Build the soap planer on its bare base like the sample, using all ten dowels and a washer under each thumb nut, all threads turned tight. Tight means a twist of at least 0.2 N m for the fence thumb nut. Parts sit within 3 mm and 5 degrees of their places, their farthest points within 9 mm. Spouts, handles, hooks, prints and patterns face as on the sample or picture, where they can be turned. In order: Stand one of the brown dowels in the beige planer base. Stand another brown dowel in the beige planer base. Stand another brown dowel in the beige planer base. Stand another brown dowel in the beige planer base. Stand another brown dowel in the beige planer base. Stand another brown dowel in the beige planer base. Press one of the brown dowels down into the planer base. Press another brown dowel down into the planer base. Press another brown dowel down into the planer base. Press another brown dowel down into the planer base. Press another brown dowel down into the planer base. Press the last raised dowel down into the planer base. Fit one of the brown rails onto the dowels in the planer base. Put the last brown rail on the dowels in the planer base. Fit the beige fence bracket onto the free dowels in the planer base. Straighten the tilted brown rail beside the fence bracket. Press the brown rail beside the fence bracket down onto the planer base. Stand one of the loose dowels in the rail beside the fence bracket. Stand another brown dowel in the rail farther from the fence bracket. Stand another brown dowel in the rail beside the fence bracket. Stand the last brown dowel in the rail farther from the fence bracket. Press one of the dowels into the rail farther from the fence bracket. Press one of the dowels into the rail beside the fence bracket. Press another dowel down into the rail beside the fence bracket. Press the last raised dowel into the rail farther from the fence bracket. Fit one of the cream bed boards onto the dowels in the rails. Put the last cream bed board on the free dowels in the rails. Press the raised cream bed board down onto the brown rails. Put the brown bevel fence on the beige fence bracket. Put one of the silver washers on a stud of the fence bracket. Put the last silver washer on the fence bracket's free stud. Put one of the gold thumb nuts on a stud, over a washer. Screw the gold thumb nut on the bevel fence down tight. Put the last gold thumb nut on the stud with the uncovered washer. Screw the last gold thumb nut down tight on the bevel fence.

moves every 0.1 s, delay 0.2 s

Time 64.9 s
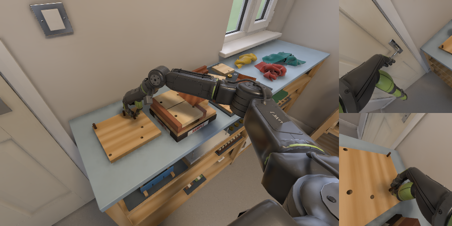C543 R462616371493600505401492512002t515539624i523556625m506557625r490541561l478540555e558568336 L376547294500600500546500411096t515512623i521394624m504394625r487393622l472396602e372539209

hold
hold
hold
Rt500502500i500499500m500499500
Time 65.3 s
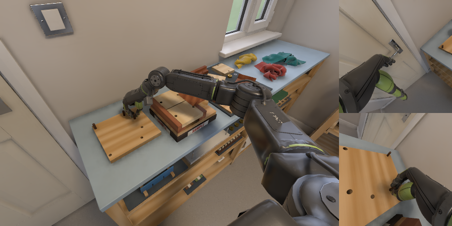C543 R462616371493600505401492512003t515539624i523556625m506557625r490541561l478540555e558568336 L376547294500600500546500411096t515512623i521394624m504394625r487393622l472396602e372539209

Rt500499500i500499500m500499500
Rt500498500i500502500m500502500
Rt500496500i500505500m500505500
Rt500493500i500508500m500508500r500500501l500500501
Rt500493500m500505500r500500502l500499502
Ri500503500r500499503l501499503
Rr500499503
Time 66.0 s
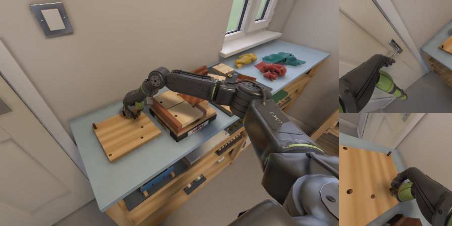C543 R462616371493600505401493512014t515533624i523562625m506563625r490541561l478540556e558568336 L376547294500600500546500411096t515512623i521394624m504394625r487393622l472396602e372539209

Rl500500502
Rr500500502
Rl500500501
hold
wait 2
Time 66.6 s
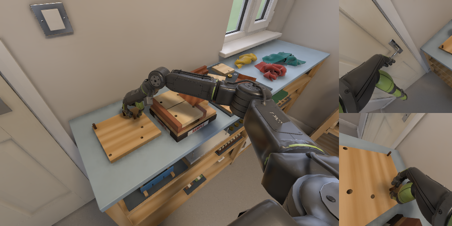C543 R462616371493600505401492512019t515530624i524564625m506564625r490540566l479539560e558568336 L376547294500600500546500411096t515512623i521394624m504394625r487393622l472396602e372539209

hold
R502500500
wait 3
R501490499
R502480499
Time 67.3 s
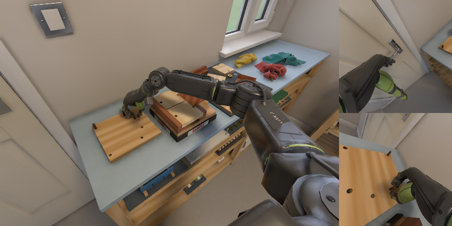C543 R463617371493600505401492512019t515530624i524564625m506564625r490540566l479539560e558568336 L376547294500600500546500411096t515512623i521394624m504394625r487393622l472396602e372539209

R508471500501501500500
R516467502
R528464505500503500500e522482498
R538465506499504500500e528481496
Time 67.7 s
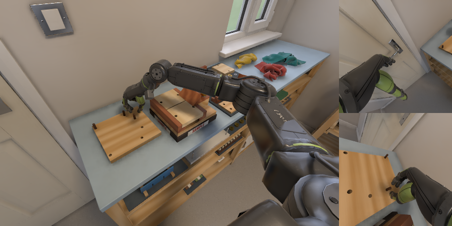C543 R467604372493600506401492514019t515530624i524564625m506564625r490540566l479539560e562563336 L376547294500600500546500411096t515512623i521394624m504394625r487393622l472396602e372539209

R545468507499505500500
R548473508499505500500
R549478509499505500500
R550482509499505500500
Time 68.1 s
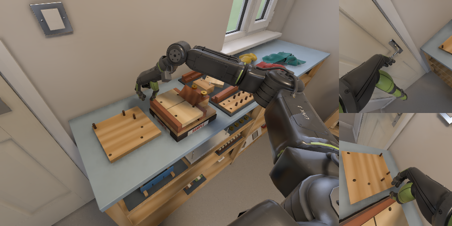C543 R484592375493600505402492520019t515530624i524564625m506564625r490540566l479539560e576557333 L376547294500600500546500411096t515512623i521394624m504394625r487393622l472396602e372539209

R551484509499505500500
R552486509499505499500
R553489509499506499500e528494483
R553492509500506500500e527494482
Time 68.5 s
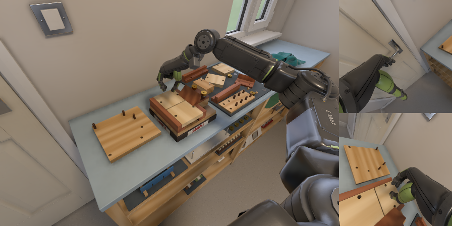C543 R506585379494600505404493528019t515530624i524564625m506564625r490540566l479539560e589555326 L376547295500600500546500411096t515512623i521394624m504394625r487393622l472396602e372539209

R553495509500505500500
R553498509499505500500
R553502509499506500500
R553505510499506500500
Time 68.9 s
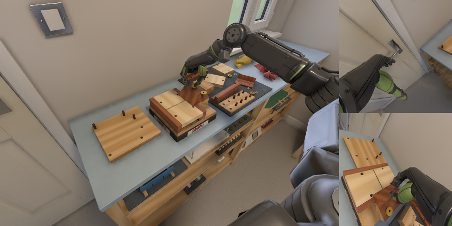C543 R531584384494600504407493537019t515530624i524564625m506564625r490540566l479539560e600554318 L376547295500600500546500411096t515512623i521394624m504394625r487393622l472396602e372539209

R552509509499506499500
R551514509500506499500
R549520508500505500500
R547524508499505500500
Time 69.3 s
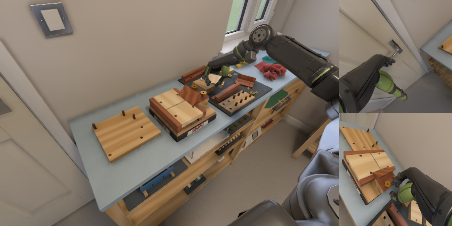C543 R551588388495600504411494544019t515530624i524564625m506564625r490540566l479539560e607554311 L376547295500600500546500411096t515512623i521394624m504394625r487393622l472396602e372539209

R545527508499505500500
R543528507500505500500
R540527506500504499500
R535523505500504499500
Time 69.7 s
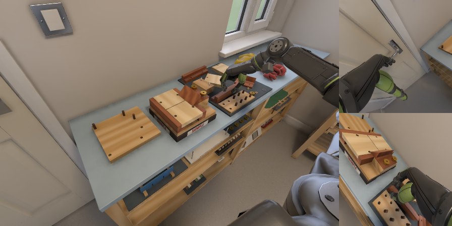C543 R571600392494600503414493551019t515530624i523564625m506564625r490540566l479539560e610556308 L376547295500600500546500411096t515512623i521394624m504394625r487393622l472396602e372539210

R525520504
R516518502500502500500
R507513501
R501507500
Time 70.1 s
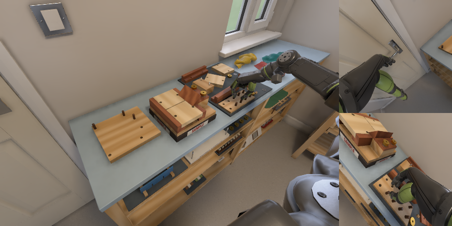C543 R583611394495600503417494555019t515530624i523564625m506564625r490540566l479539560e610558308 L376547295500600500546500411096t515512623i521394624m504394625r487393622l472396602e372539209

R499502499
hold
hold
hold
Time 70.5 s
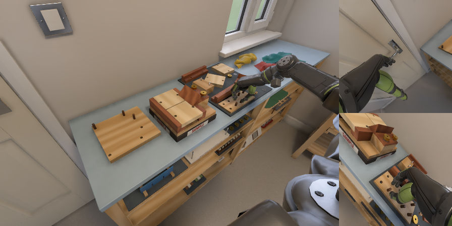C543 R583612394495600503417494555019t515530624i524564625m506564625r490540566l479539560e609558308 L376547295500600500546500411096t515512623i521394624m504394625r487393622l472396602e372539210

hold
R499498499
R498498499
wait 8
R500500498
R500502498
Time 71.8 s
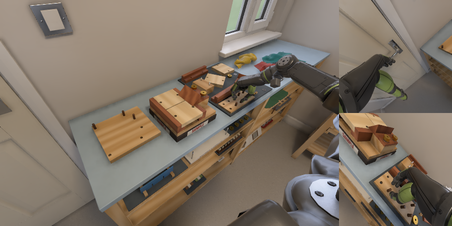C543 R583612394495600503417494555019t515530624i524564625m506564625r490540566l479539560e609558308 L376547295500600500546500411096t515512623i521394624m504394625r487393622l472396602e372539210

R500505499
R500507499
R500508499
R500507499
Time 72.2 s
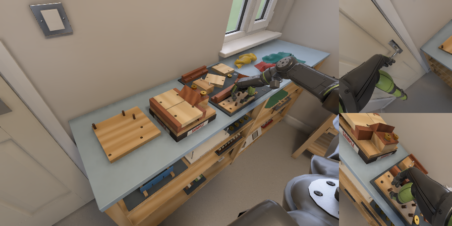C543 R583614394495600503417494555019t515530624i524564625m506564625r490540566l479539560e609559308 L376547295500600500546500411096t515512623i521394624m504394625r487393622l472396602e372539210

R499505499
R499502499
R500500498
Re501495500
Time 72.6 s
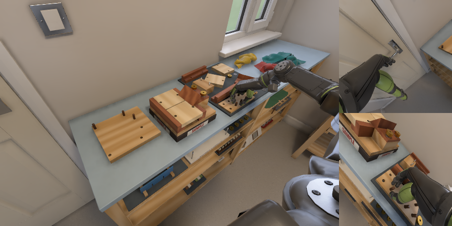C543 R583617394495600503417494555019t515530624i524564625m506564625r490540566l479539560e609560308 L376547295500600500546500411096t515512623i521394624m504394625r487393622l472396602e372539210

hold
hold
hold
hold
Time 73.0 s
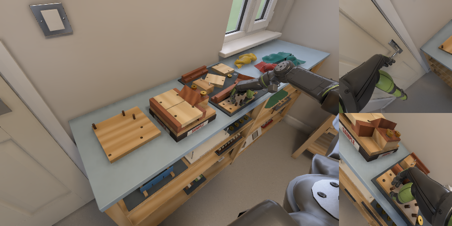C543 R583617394495600503417494555019t515530624i524564625m506564625r490540566l479539560e609558308 L376547295500600500546500411096t515512623i521394624m504394625r487393622l472396602e372539209

hold
Rt500504500i500495500m500496500
hold
Rt500504500i500495500m500496500
Rt500504500i500496500m500496500
Rm500496500
Rt500503499i500498499m500499499r500500499l500500499
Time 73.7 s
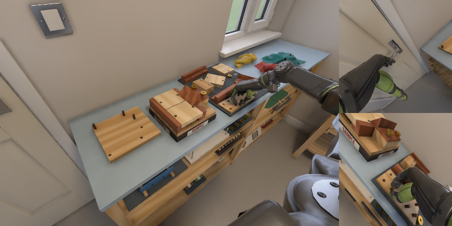C543 R583617394495600503417494555010t515534624i524558625m506560625r490540566l479539560e609558308 L376547295500600500546500411096t515512623i521394624m504394625r487393622l472396602e372539209

Rt500501500i500499500m500499500r499500500l500499500
Rt500503500i500498500m500499500r500500499l500500499
Rt500503500r500501498l500500498
Rt500503499i500497499r500500497l501500497
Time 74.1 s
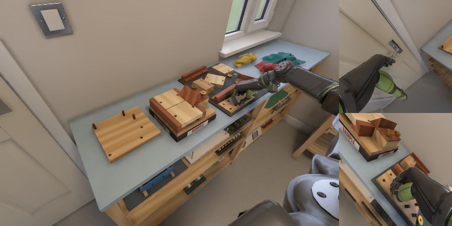C543 R583617394495600503417494555005t515537624i524556625m506557625r490540565l479539559e609558308 L376547295500600500546500411096t515512623i521394624m504394625r487393622l472396602e372539209

Rt500503499m500497499r500500497l501500497
Rr500501498l500501498
hold
R500496499r500501499
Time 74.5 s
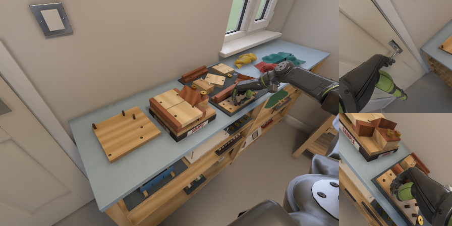C543 R583617394495600503417494555003t515538624i524554625m506556625r490540562l479539556e609558308 L376547295500600500546500411096t515512623i521394624m504394625r487393622l472396602e372539209

R500493499
R498486499
R495478498500499500500
R487473495500498500500
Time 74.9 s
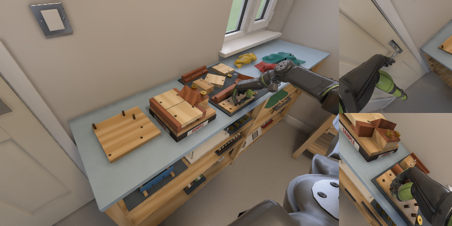C543 R583616394495600503417494555002t515538624i524554625m506556625r490541561l478540555e609558308 L376547295500600500546500411096t515512623i521394624m504394625r487393622l472396602e372539209

R475471490500497500500
R465469487500496500500
R459467486500495500500
R456466485500495500500
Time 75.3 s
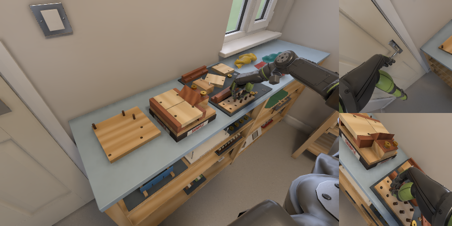C543 R575605392495600503415494552002t515538624i524554625m506556625r490541561l478540555e611555306 L376547295500600500546500411096t515512623i521394624m504394625r487393622l472396602e372539209

R456466485500495500500
R455468485500495500500
R454470485500495501500
R452473484500494501500
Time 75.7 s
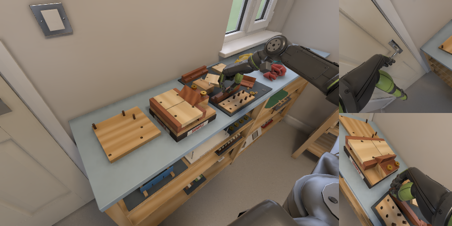C543 R557591386495600503411494545002t515538624i524554625m506556625r490541561l478540555e609554308 L376547295500600500546500411096t515512623i521394624m504394625r487393622l472396602e372539210

R450479483500494500500
R449486483500494500500e485497517
R448493483500494501500e483498518
R447501482500494501500e481500518
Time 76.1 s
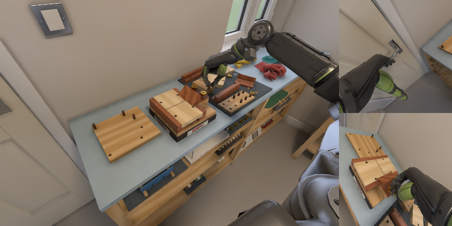C543 R535581379495600503408494538002t515538624i524554625m506556625r490541561l478540555e604553315 L376547295500600500546500411096t515512623i521394624m504394625r487393622l472396602e372539209

R448507482500494500500t501504499e479502518
R448510482500494500500e476503519
R449514483500494500500e475506518
R450517483500494501500e474506517
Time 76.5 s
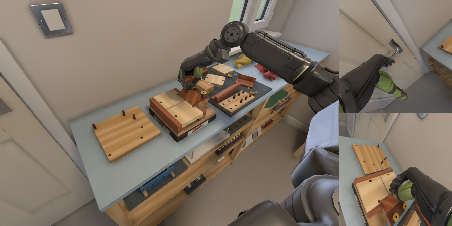C543 R513582372495600502404494529002t515538624i524554625m506556625r490541561l478540555e595554322 L376547295500600500546500411096t515512623i521394624m504394625r487393622l472396602e372539209

R451520484500494501500e473508516
R454526484500494500500e472508515
R458531485501495500500e472512513
R463533488501496501500e475513510
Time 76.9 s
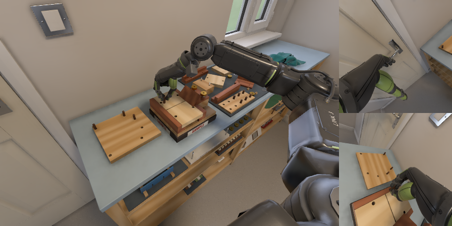C543 R491591365494600501402494520002t516538624i524554625m506556625r490541561l478540555e583557330 L376548295500600500546500411096t515512623i521394624m504394625r487393622l472396602e372539209

R468534489500496501500t500503499i499499500e476515508
R476530492500497500500
R485525494
R492518496t500502500m500499500
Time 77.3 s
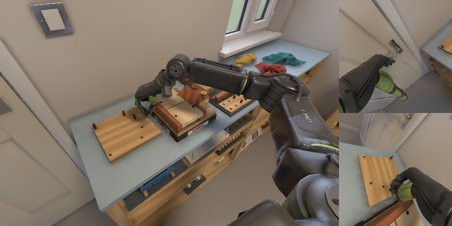C543 R475605360494600501401494514002t516538624i524555625m506556625r490541561l478540555e573563333 L376547295500600500546500411096t515512623i521394624m504394625r487393622l472396602e372539209

R497512498r500500501
R500506499l501500501
Rt500501500i500499500
Rr500499501
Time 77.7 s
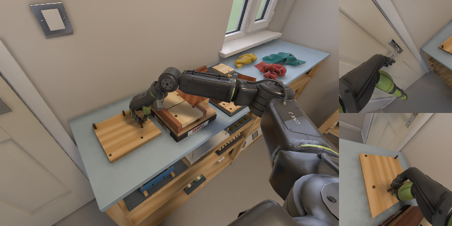C543 R472613358494600501401494513003t515538625i523555625m506556625r490541562l478540555e571566333 L376547294500600500546500411096t515512623i521394624m504394625r487393622l472396602e372539209

R501499500l500499501
Rt500501499r500500501
Rl500500501
R501499499500499500500r500500501l500500501
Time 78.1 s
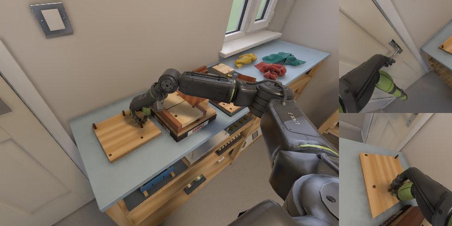C543 R472613359494600501401494513003t515537625i524555626m506556625r490540563l479539557e571566333 L376547294500600500546500411096t515512623i521394624m504394625r487393622l472396602e372539209

hold
Rt500501500
hold
Rr499500501
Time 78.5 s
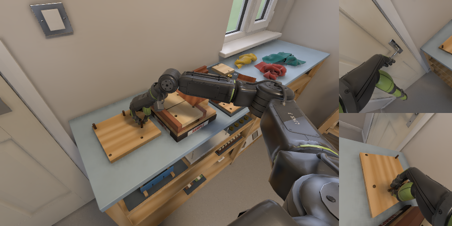C543 R472613359494600501401494512003t515537624i524555626m506556625r491541564l479539558e571566333 L376547295500600500546500411096t515512623i521394624m504394625r487393622l472396602e372539209

R500501499500500501500
R500503499
R501504499
R501504499
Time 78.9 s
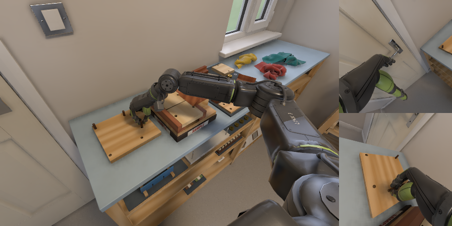C543 R472614358494600501401494512004t515537624i524555626m506556625r490540564l478539558e571566333 L376547295500600500546500411096t515512623i521394624m504394625r487393622l472396602e372539209

R501504499
hold
Rm500501500
hold
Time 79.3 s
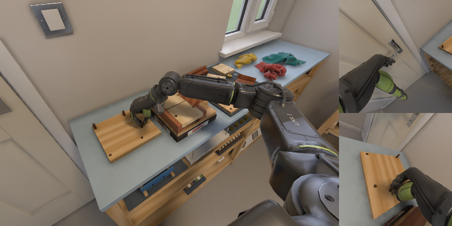C543 R472616358494600501401494512004t515537624i524555626m506557625r490540565l478539558e571567333 L376547295500600500546500411096t515512623i521394624m504394625r487393622l472396602e372539209

hold
Rm500499500
hold
R501500500
R502501500
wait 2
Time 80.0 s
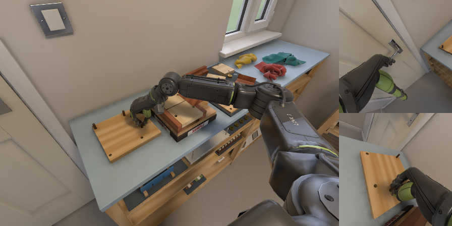C543 R472616358494600501401494512004t515537624i524555626m506556625r490540565l478539558e571567333 L376547295500600500546500411096t515512623i521394624m504394625r487393622l472396602e372539209

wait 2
Rt500501500i500500499
Rt500498500i500502500m500502500
Rt500495500i500504500m500504500
Rt500492500i500509500m500508500
Rt500494500i500508500m500506500r500500501l500500501
Rt500497500i500505500
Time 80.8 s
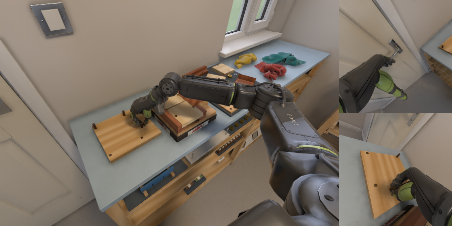C543 R472616358494600501401494512009t515534624i524558625m506559625r490540565l478539558e571567333 L376547295500600500546500411096t515512623i521394624m504394625r487393622l472396602e372539209

hold
Rl501500501
Rr500500501
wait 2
R500490499
R502479500
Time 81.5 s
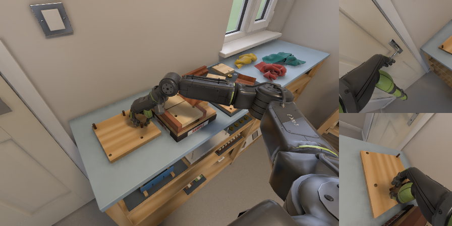C543 R472616358494600501401494512020t515530624i524564625m506564625r490540566l479539560e571567333 L376547295500600500546500411096t515512623i521394624m504394625r487393622l472396602e372539209

R507471502501504501500
R514467505500509500500
R525463510500516500500
R534463513500522500500
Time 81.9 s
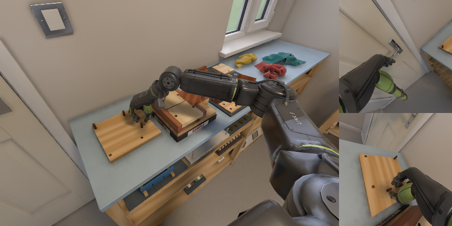C543 R474607359493600502402493516020t515530624i524564625m506564625r490540566l479539560e574563333 L376547294500600500546500411096t515512623i521394624m504394625r487393622l472396602e372539209

R541468516500526500500e530482488
R545474518499529500500e528484487
R547480520499530500500e526488486
R547483520500530500500
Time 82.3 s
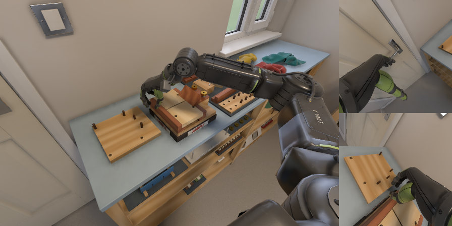C543 R489593366494600504413493548020t515530624i524564625m506564625r490540566l479539560e586556328 L376548294500600501546500411096t515512623i521394624m504394625r487393622l472396602e372539209

R547484520500531500500
R547487520500531500500
R546490520500531499500
R546493520500531499500
